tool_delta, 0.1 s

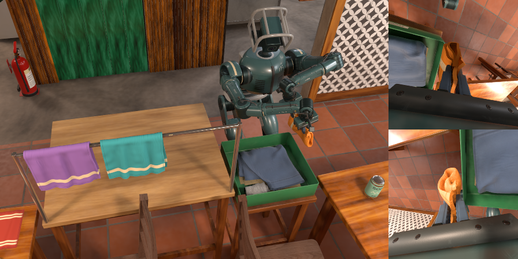R 591 1288 1347, 24 95 20, -91 30 -30, 12. L 556 1288 1469, 36 93 2, 89 -35 29, 10. Base. Camera 2242, 1 69 72, 100 -1 0

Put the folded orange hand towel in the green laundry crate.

R529517495499501503495 L470487502500499503496
